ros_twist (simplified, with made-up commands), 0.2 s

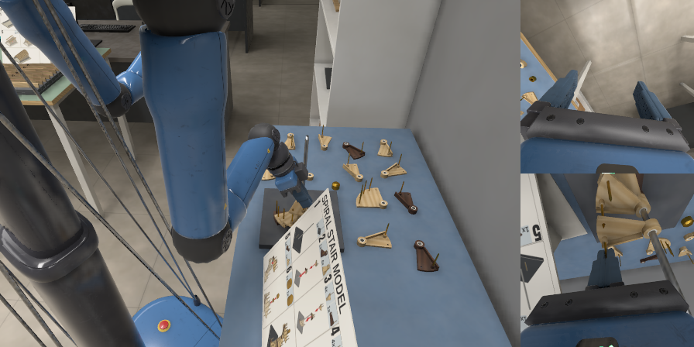R 393 -237 883, 24 -44 -86, 87 49 -1, 3. L 515 359 953, 0 0 -100, 0 100 0, 94. Base. Camera -225 -547 1544, 62 46 -64, 59 -81 -2

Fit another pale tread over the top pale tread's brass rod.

right_twist: {linear: {x: 0.000, y: -0.001, z: -0.096}, angular: {x: 0.00, y: 0.00, z: 0.00}}
right_gripper: {position: 0.000}
left_twist: {linear: {x: 0.000, y: 0.000, z: 0.000}, angular: {x: 0.00, y: 0.00, z: 0.00}}
left_gripper: {position: 0.094}
cmd_vel: {linear: {x: 0.000, y: 0.000}, angular: {z: 0.00}}
